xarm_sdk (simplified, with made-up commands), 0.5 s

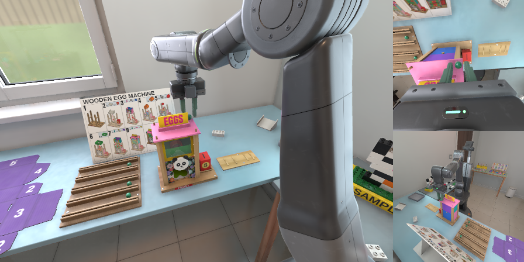R 581 111 1008, 0 0 -100, -1 -100 0, 28. Base. Camera 21 242 1303, 81 -22 -54, -29 -96 -3
arm.set_servo_cartesian([581.3, 110.8, 1007.9, -179.9, -0.1, -0.3])
arm.set_gripper_position(214)
base.move(0.0, 0.0, 0.0)

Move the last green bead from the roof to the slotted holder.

arm.set_servo_cartesian([580.7, 111.6, 1001.8, -180.0, -0.2, -0.4])
arm.set_gripper_position(0)
base.move(-0.2, 0.2, 0.0)
